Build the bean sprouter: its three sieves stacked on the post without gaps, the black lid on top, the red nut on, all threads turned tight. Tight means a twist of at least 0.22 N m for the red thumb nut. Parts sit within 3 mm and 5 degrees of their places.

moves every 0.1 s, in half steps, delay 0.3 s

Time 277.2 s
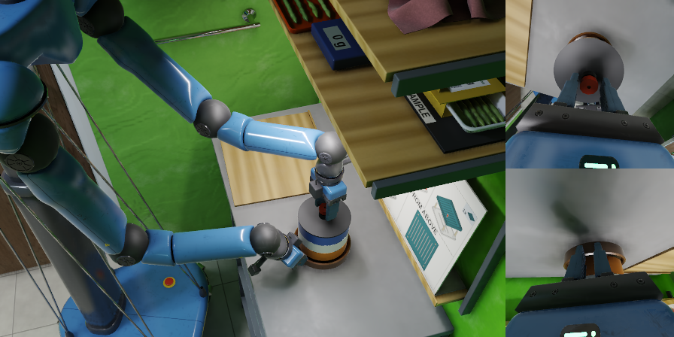C547 R519806446539586533434501576020e416751422 L535772460500600500561500421042e464721496

L502502499500398500500
L504502499500396500500
L504502499500396500500
L502500499500398500500
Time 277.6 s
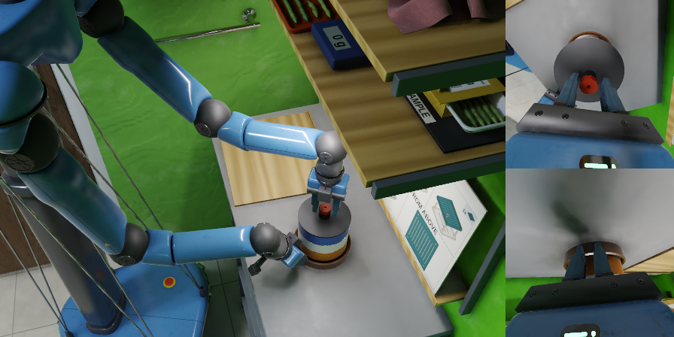C547 R519806446539586533435501576020e416751422 L535772460500600500599500487042e464721496

L502500499500398500500
L502502499500396500500
L502502499500396500500
L502502499498398501500
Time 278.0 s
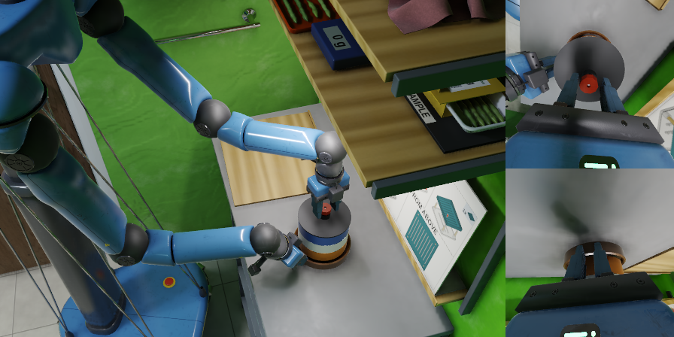C547 R519806447539586533435501576020e416751422 L535772460500600500579500561042e464721496

L504502499498398501500
L504502501501396502500
L503502501501396502500
L502502499500396500500
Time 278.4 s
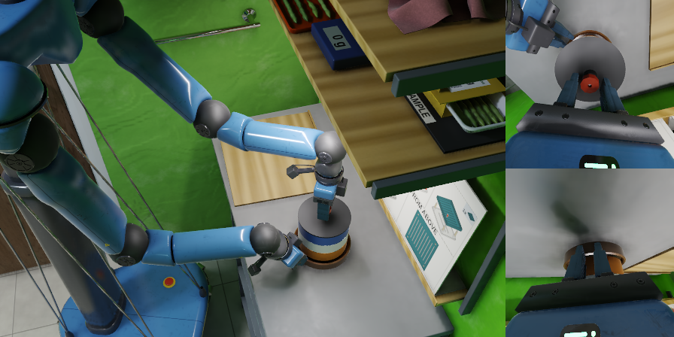C547 R519806447539586533435501576020e416751422 L535772460501600500513500599042e464722496

L502502499500396500500
L502502499500398500500
L504502499500398500500
L504502499500396500500
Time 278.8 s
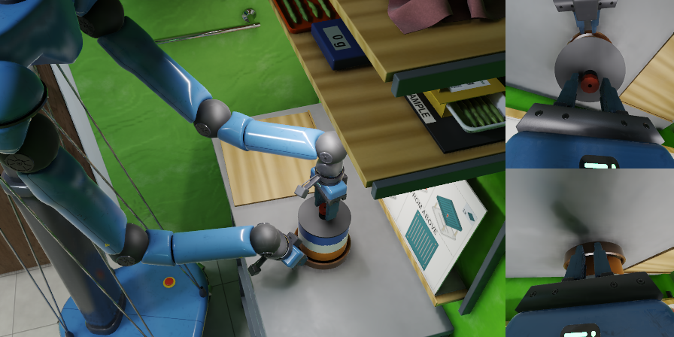C547 R519806446539586533435501576020e416751422 L535772460500600500446500584042e464721496

L502500499500396500500
L502500499500398500500
L502502499500400500460
L504502499500414500460
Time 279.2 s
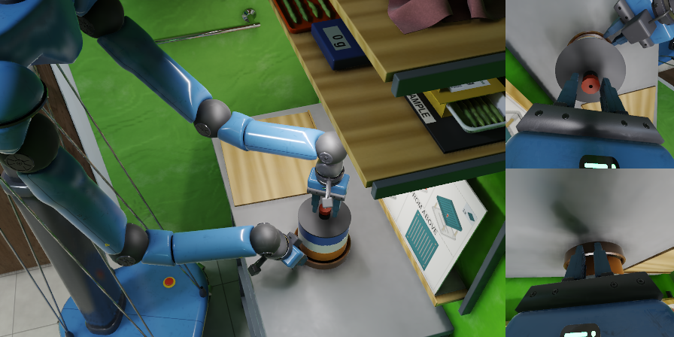C547 R519806446539586533435501576020e416751422 L535772460500600500401500512042e464721496

L504502499500432500460
L502502499500460500500
L503502501500486500462
hold
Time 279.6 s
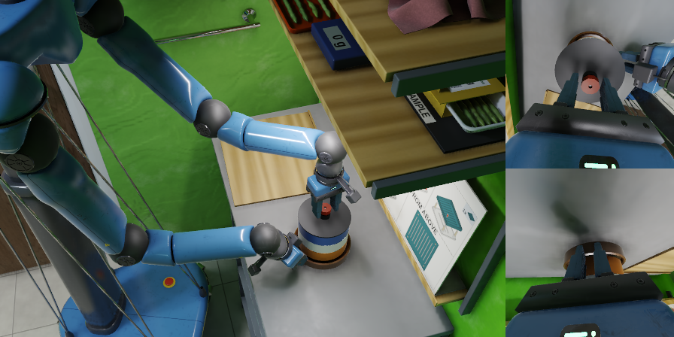C547 R519806446539586533435501576020e416751422 L535772460500600500416500446042e464721496

hold
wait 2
L504502501500528500500
L504502501500558500500
L504502501500582500500
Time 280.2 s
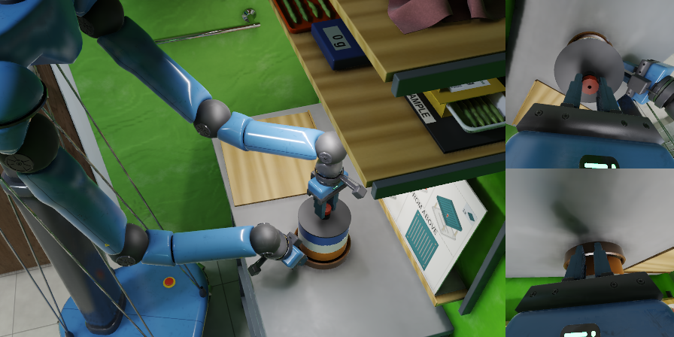C547 R519806446539586533434501576020e416751422 L535772460500600500423500436029e464721496

L505502503500598500500
L505502503500606500500
L505502503500606500500
L505502503500606500500
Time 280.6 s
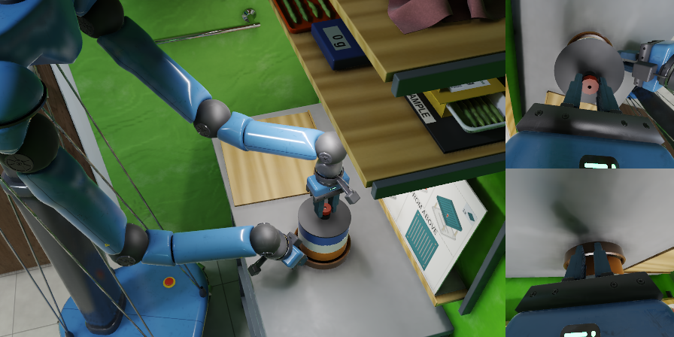C547 R519806447539586533434501576020e416751422 L535772460500600500403500478029e464721495

L507502502500606500500
L507502502500606500500
L507502502500606500500
L507502502500606500500
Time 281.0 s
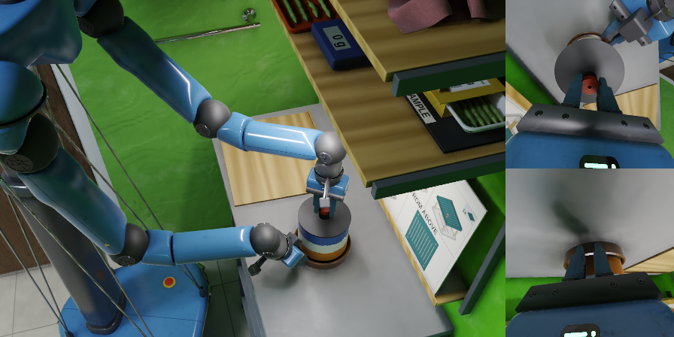C547 R519806447539586533434501576020e416751422 L534772460500600500416500554029e464721496

L507502502500606500500
L509502501500606500500
L508502499500606500500
L508500499500606500500
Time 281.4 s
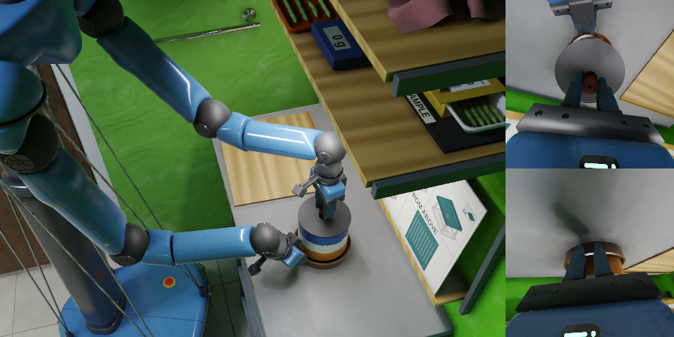C547 R519806447539586533435501576020e416751422 L534772460500600500479500598029e464722496

L508500499500606500500
L508500499500606500500
L508500499500606500500
L508500499500606500500
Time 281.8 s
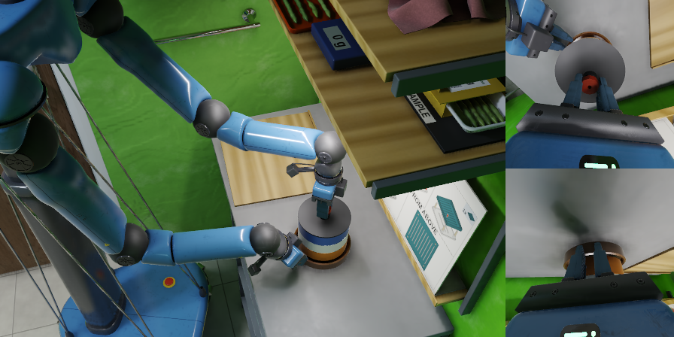C547 R519806447539586533435501576020e416751422 L534772460500600500554500584029e464722496

L506500498500606500500
L506500498500606500500
L506500498500604500500
L506500498500590500500
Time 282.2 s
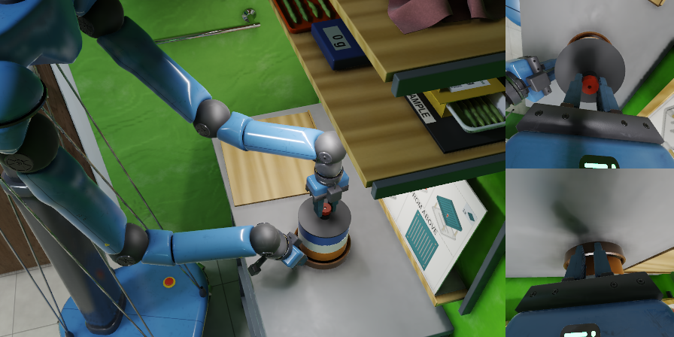C547 R519806447539586533435501576020e416751422 L534772460500600500598500521029e464722496

L506500498500572500500
L506500498500544500500
hold
hold
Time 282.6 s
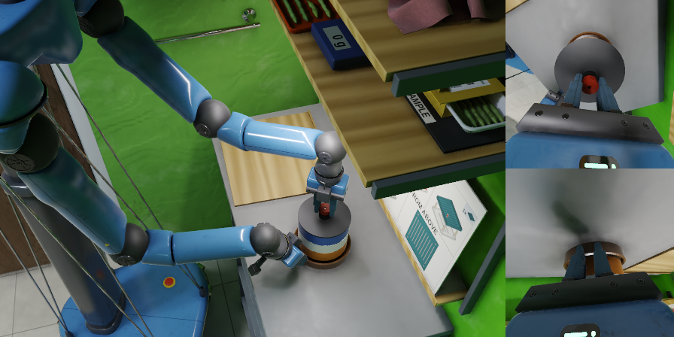C547 R519806447539586533435501576020e416751422 L535772460500600500591500460029e464721496

R495508497 L504500499500506500531
R491496492499500504540
R486474488502500499540 L504492499500504500500
R480452483505500496540 L504480499
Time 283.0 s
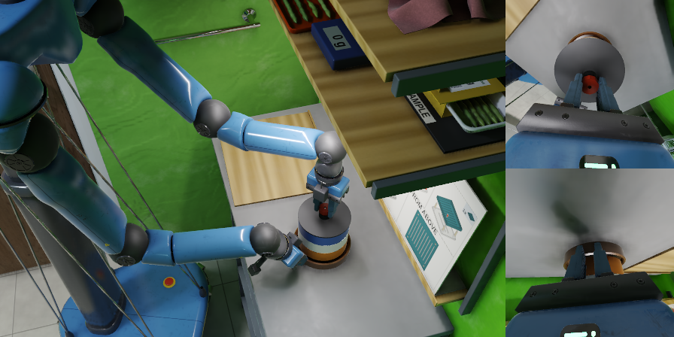C547 R519806446539586533435501576020e416751422 L535772460500600500583500444029e464721496

R468444475510500491540 L500464500
R463440470515500482540 L497452499
R461444471518500479540 L497450499
R465450471517500480500 L498458501
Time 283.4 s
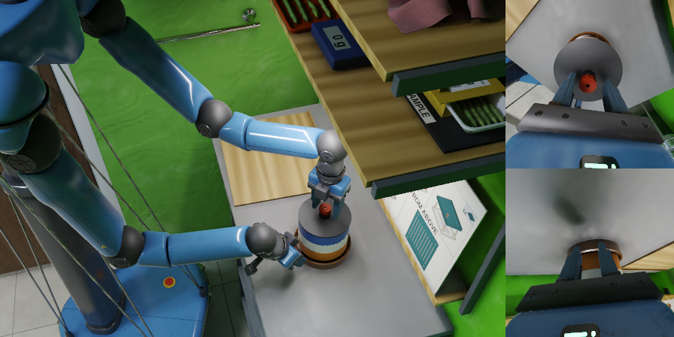C547 R515799443540585535435500576047e410753420 L536769460500600500582500443060e465721495

R473460475513500483500 L500472500
R480470483511500488500 L500482500
R486480490508500491500 L500490500
R491486492504500494500 L501494502
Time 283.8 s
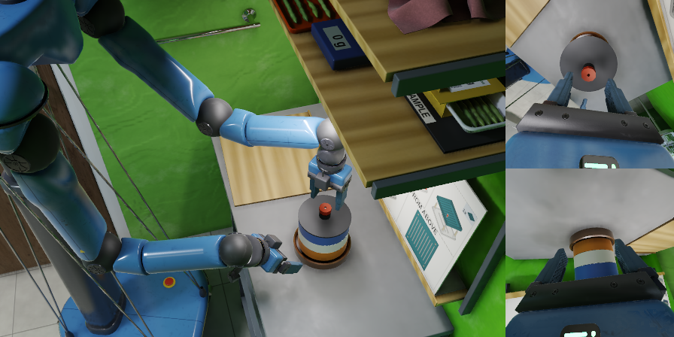C547 R507787437552573545435500576094e397755419 L535759460500600500582500443060e466719495

R494492496503500497500
R497496497 L500498500
hold
hold
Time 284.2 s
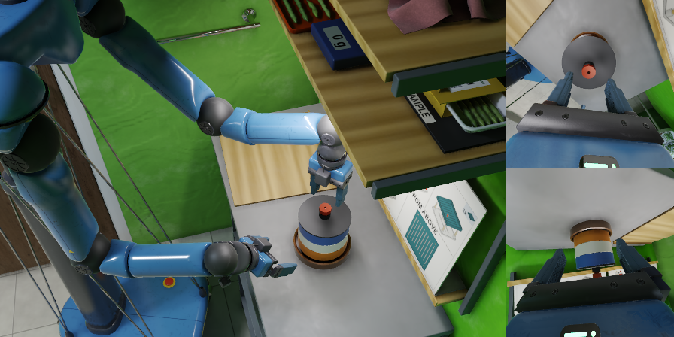C547 R504783434556567548435500576094e393755419 L535757460500600500582500443060e466718495

hold
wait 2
L496498501
hold
L497498499
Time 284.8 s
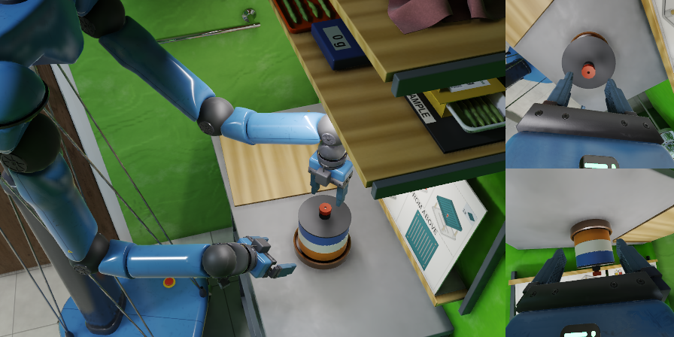C547 R504783434556567548435500576094e393755419 L535757460500600500582500443060e466718495

hold
L498500501
hold
hold
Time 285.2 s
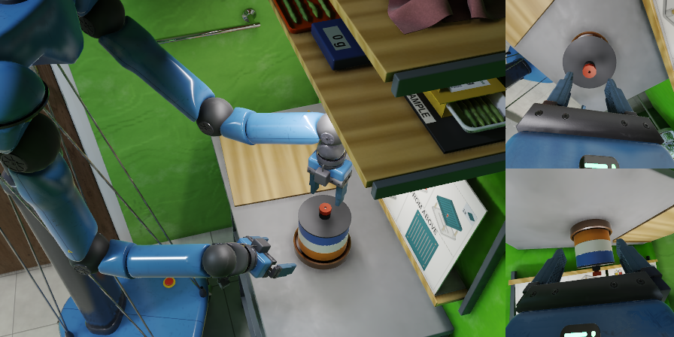C547 R504783434556567548435500576094e393755419 L535757460500600500582500443060e466719495

hold
hold
hold
hold
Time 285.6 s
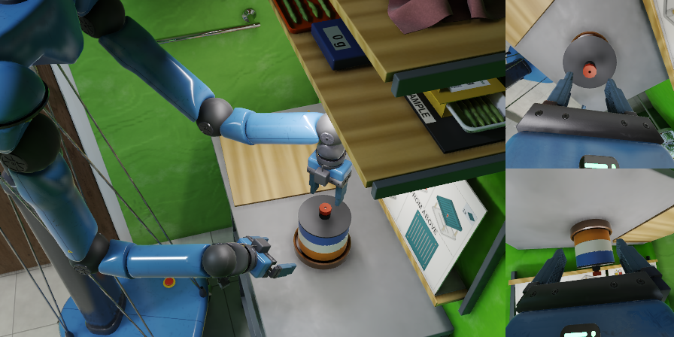C547 R504783434556567548435500576094e393755419 L535757460500600500582500443060e466719495

hold
hold
hold
hold
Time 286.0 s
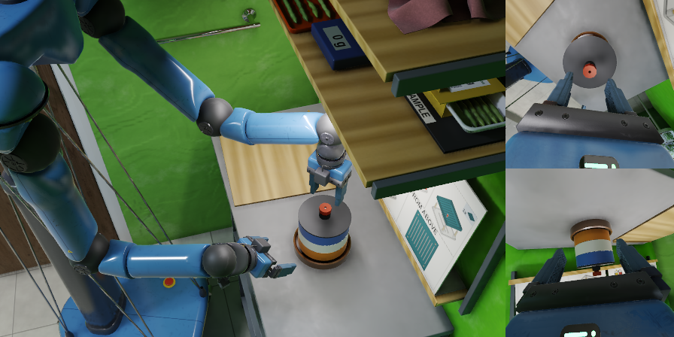C547 R504783434556567548435500576094e393755419 L535757460500600500582500443060e466719495

hold
hold
hold
hold
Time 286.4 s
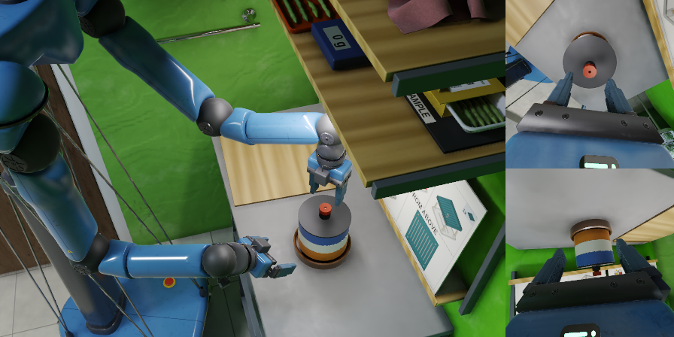C547 R504783434556567548435500576094e393755419 L535757460500600500582500443060e466719495

done
